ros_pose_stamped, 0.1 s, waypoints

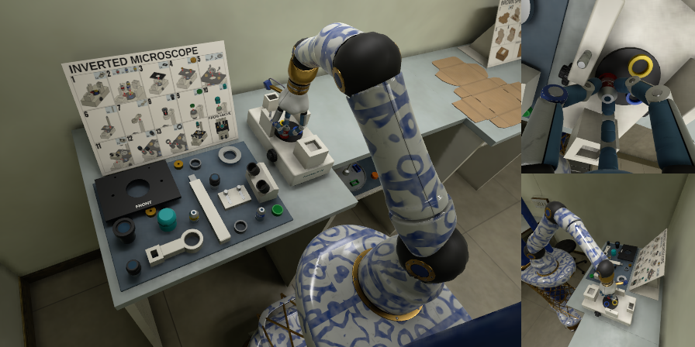R 564 -28 98, 0 1 -100, -1 -100 -1, 18, tips 0 -17 146, 14 8 146, -15 9 146. Base. Camera 14 436 754, 50 -37 -78, -44 -89 14
pose: {position: {x: 0.5637, y: -0.0276, z: 0.0981}, orientation: {x: -1.000, y: 0.004, z: 0.001, w: 0.003}}
gripper: {position: 0.0177}
thumb: {thumb_x: 0.0000, thumb_y: -0.0172, thumb_z: 0.1464}
index: {index_x: 0.0143, index_y: 0.0080, index_z: 0.1463}
middle: {middle_x: -0.0146, middle_y: 0.0088, middle_z: 0.1464}
base: {forward: 0.0000, left: 0.0000, turn_left: 0.000}

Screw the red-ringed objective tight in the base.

pose: {position: {x: 0.5638, y: -0.0276, z: 0.1002}, orientation: {x: -1.000, y: 0.009, z: 0.001, w: 0.003}}
gripper: {position: 0.0033}
thumb: {thumb_x: 0.0000, thumb_y: -0.0122, thumb_z: 0.1444}
index: {index_x: 0.0092, index_y: 0.0039, index_z: 0.1433}
middle: {middle_x: -0.0098, middle_y: 0.0056, middle_z: 0.1434}
base: {forward: 0.0006, left: 0.0007, turn_left: 0.000}
